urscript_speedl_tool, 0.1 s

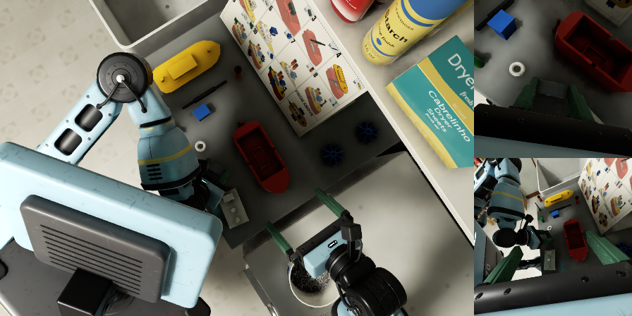R 115 752 -45, -51 60 62, 83 17 53, 110. L -58 1015 53, 31 81 50, 85 0 -53, 49. Base. Camera 1069, 0 100 8, 100 0 0

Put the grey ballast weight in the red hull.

speedl(in_tool([0.000, 0.000, 0.000, 0.00, 0.00, 0.00]), a=5) # right
rq_move(0) # right
speedl(in_tool([0.153, 0.082, -0.053, -0.36, -0.01, 0.50]), a=5) # left
rq_move(167) # left
set_base([0.000, 0.000, 0.00])
